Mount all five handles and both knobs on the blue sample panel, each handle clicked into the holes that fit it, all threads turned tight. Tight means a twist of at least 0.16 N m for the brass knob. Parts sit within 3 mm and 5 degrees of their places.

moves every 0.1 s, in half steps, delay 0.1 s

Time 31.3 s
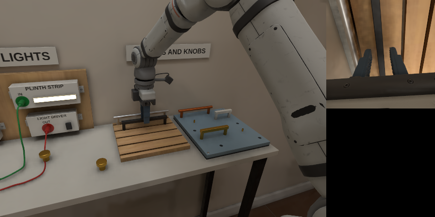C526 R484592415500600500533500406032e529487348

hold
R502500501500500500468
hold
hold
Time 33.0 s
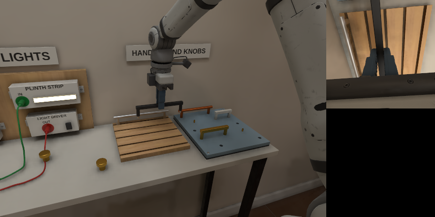C526 R501576410499600500533500406011e539476339

R613498469
R612498471
R612500471
R613500469
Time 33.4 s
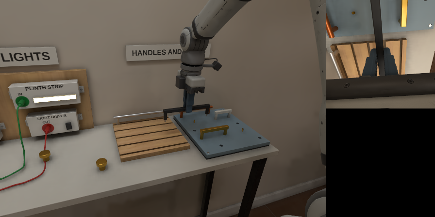C526 R524576404499600500533500406011e551469331

R613498469501500498500
R612498471
R612498471
R610502470
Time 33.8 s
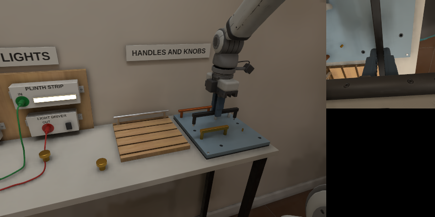C526 R548576398500600500533501406011e560465324

R601520474500500500500
R588540477
R554550487
R524546495
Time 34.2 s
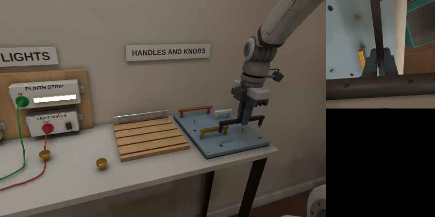C526 R567581393499600501533501406011e567464320

R503528499
R500512500
hold
hold
